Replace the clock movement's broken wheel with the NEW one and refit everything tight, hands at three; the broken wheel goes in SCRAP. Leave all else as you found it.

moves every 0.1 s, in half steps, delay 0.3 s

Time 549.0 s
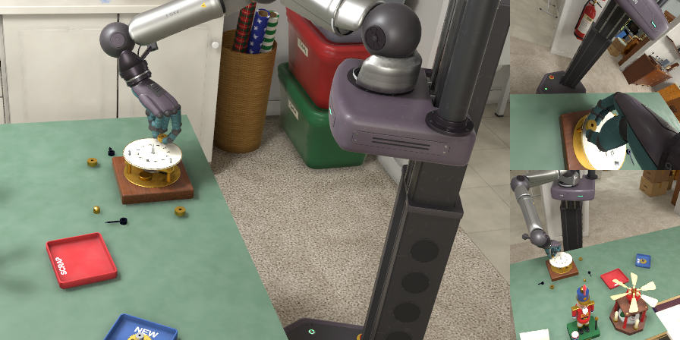C532 R470716627500600499597500475014t515532624i524561625m507560626r490541557l478541552e517631659

R499498501501360501500
R499498499503360503500
R499498499501360501500e513444504
R499498499500360503500
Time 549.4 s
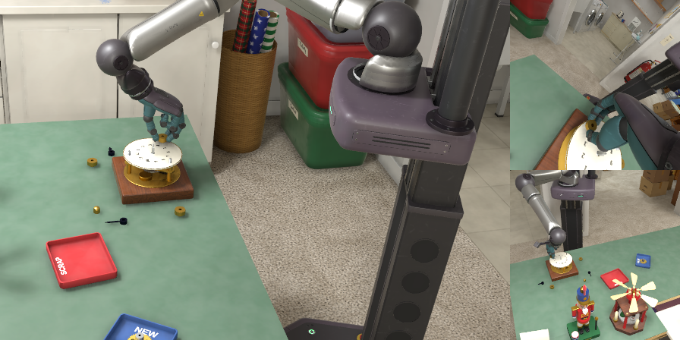C532 R470716627501600499590500545014t515532624i524561625m507560626r490542556l478542551e513626654

R499498499500360503500
R499498499500360503500e546436532
R500498497499360501500t505516495i498494498
R501498499499360501500e569442546
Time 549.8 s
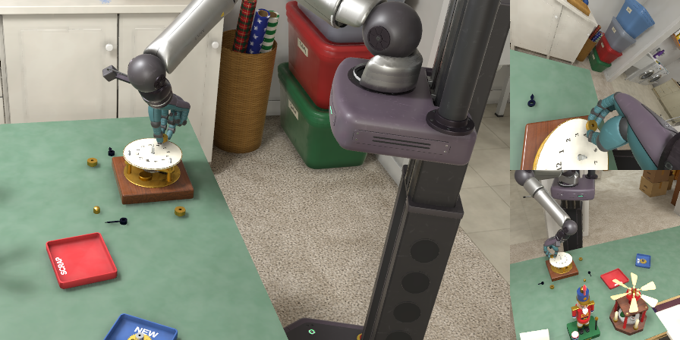C532 R470716627501600500528500596013t513532624i524561625m506560626r490543556l478542550e515617654

R501498499499360501500
R503498497499360501500e585448550
R503498497499360501500
R503498497499360501500t504519494i500496499m500492496
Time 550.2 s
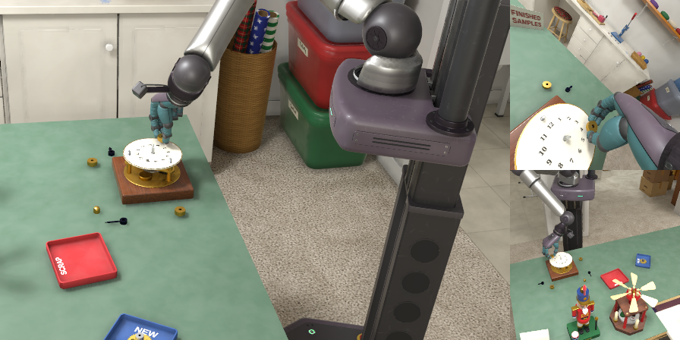C532 R470716627501600500449500586014t513531624i523560624m506560625r490543556l478542550e523606660

R503498497499360501500
R503498497499360501500
R504498498497360500500
R504498498499360499500e491506497
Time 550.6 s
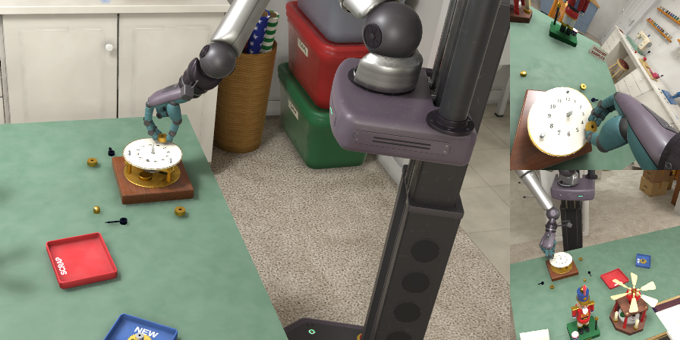C532 R470716627500600501402500522014t515529625i523559624m506558625r490543556l478542550e536598667

R506498500499360499500
R504498498499360499500e453534486
R506498500499368499500
R506498500500406497500
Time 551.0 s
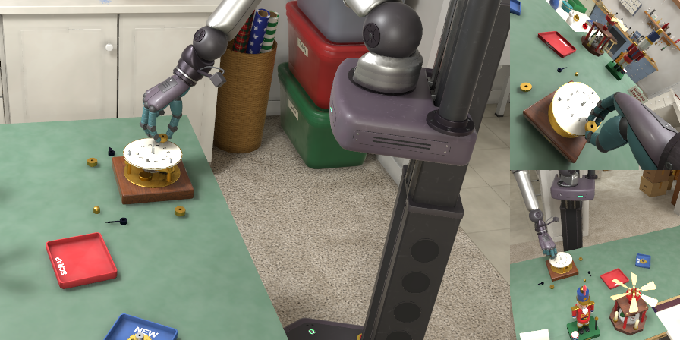C532 R470716627499600501424500435014t516530624i524560625m506558624r490543556l478542550e539595667

R506496500500450497500t499518495i498493498m499494498
R506492500
R506490500
hold
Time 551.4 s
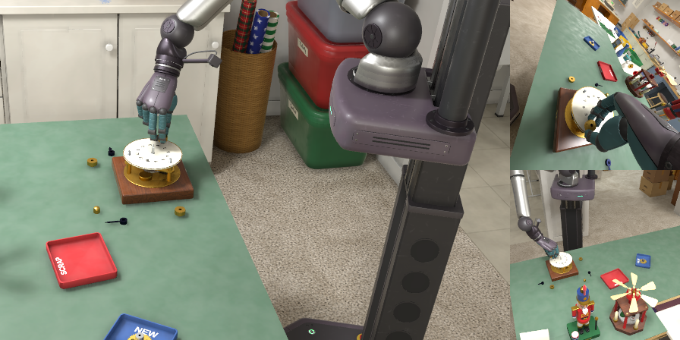C532 R470716627499600500479500402013t518531624i524561625m506558624r490543556l478542550e532600665

hold
Rt498516495i498491497m500492496
Rt498513496i499492498m501493497
Rt498510497i499493498m501495497
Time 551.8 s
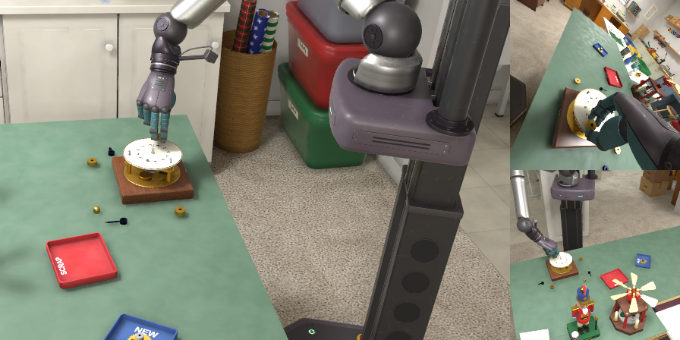C532 R470715628499600500486500401013t517532624i524562625m505558625r490543556l478542550e531600665

Ri499494498
Rt500511497
R506498500
R508498500
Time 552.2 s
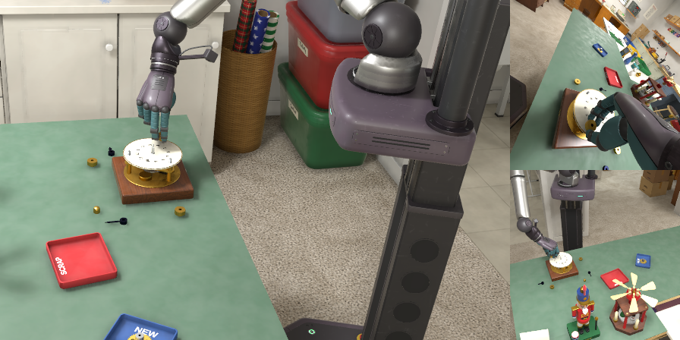C532 R470715627500600500486500401014t515532624i524561625m506559625r490543556l478542550e531600665

hold
hold
Rt502513496m500492497
Rt503515495i498493498
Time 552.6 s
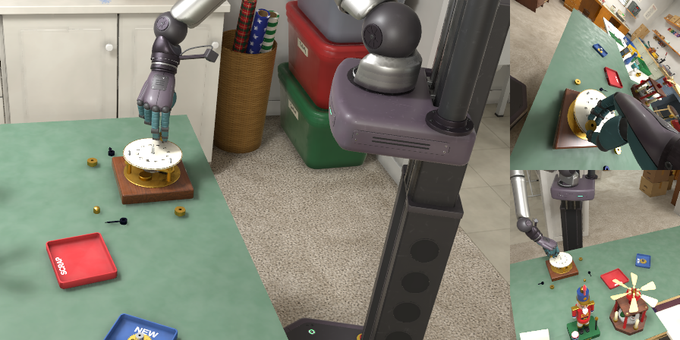C532 R470715627500600500486500401014t514531624i524561625m506560625r490543556l478542550e532600665

Rt503517494m499491496
Rt503516495i498492497
R504494498
R503488500m500490496
